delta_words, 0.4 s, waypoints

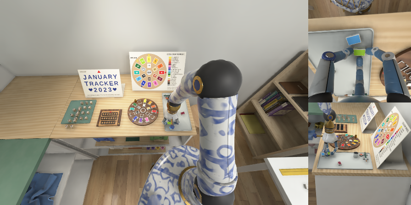R 106 724 340, 0 100 -1, -85 0 53, 27, tips 0 -26 147, 22 13 147, -12 7 147. Base. Camera 745, 0 82 57, 100 0 0

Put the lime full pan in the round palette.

R right 0 close 5t500501500i500499500m507496499 B500500500
